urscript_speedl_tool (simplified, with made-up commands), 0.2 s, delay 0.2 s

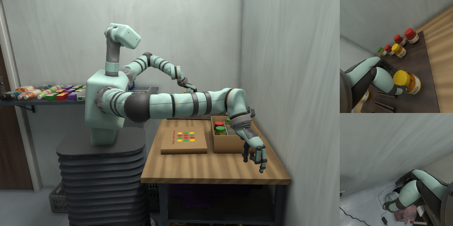R 233 404 716, 0 100 0, 40 1 -92, 38, tips 12 5 104, 13 73 105, 5 37 62. L 116 434 1582, 1 100 0, -89 1 -46, 24, tips 13 -13 104, 13 -64 105, 5 -36 58. Base. Camera 546, -1 31 95, 100 4 0

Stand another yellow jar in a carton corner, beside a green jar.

right: speedl(in_tool([-0.001, -0.002, -0.002, 0.00, 0.00, 0.00]), a=5)
right: rq_move(133)
right: set_thumb([0.000, 0.000, 0.000])
right: set_index([0.000, 0.000, 0.000])
right: set_middle([0.000, 0.000, 0.000])
left: speedl(in_tool([0.114, 0.033, -0.159, 0.01, 0.01, 0.25]), a=5)
left: rq_move(225)
left: set_thumb([0.000, 0.000, 0.000])
left: set_index([0.000, 0.000, 0.000])
left: set_middle([0.000, 0.000, 0.000])
set_base([0.000, 0.000, 0.00])
